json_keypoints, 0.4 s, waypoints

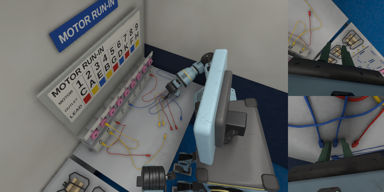R 237 -541 815, -20 -46 -86, 91 -41 0, 30. L 362 204 1144, 10 2 -100, -15 99 0, 30. Base. Camera 355 273 1910, 10 -56 -83, -99 -17 -1
{"right": {"points": [261.5, -486.3, 919.2, 214.4, -531.2, 815.4, 260.0, -551.7, 815.6]}, "left": {"points": [350.3, 201.5, 1263.1, 358.2, 228.3, 1143.7, 365.5, 178.9, 1143.6]}, "base": [0.0, 0.0, 0.000]}

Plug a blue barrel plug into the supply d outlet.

{"right": {"points": [261.4, -486.2, 918.2, 228.0, -537.3, 814.4, 246.2, -545.5, 814.5]}, "left": {"points": [350.5, 201.4, 1263.1, 358.3, 228.2, 1143.7, 365.6, 178.8, 1143.6]}, "base": [0.2, 0.0, 0.000]}
